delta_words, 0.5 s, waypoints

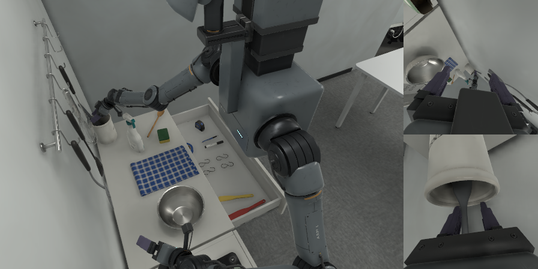R -643 1007 1080, -76 65 -8, 10 0 -99, 45. L -169 829 292, -68 54 49, -62 -78 0, 94. Base. Camera 1346, -2 73 68, 100 2 0

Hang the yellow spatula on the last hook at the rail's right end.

R right 63 up 59 away 26 cw 1 tipright 2 L right 0 B500500500
